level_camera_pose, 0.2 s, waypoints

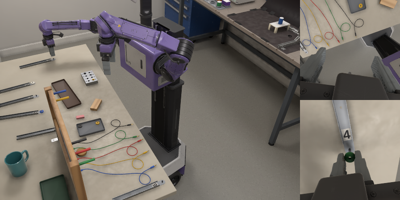R -696 1119 1873, 0 100 0, -47 0 88, 21. L -182 753 1155, 0 100 0, 11 0 99, 94. Base. Camera 1169, 0 64 77, 100 0 0
R326780718500600500453500588021 L454688539500600500511500599094 B500500500

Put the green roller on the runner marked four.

R327786719500600500451500587013 L455688539500600500511500599094
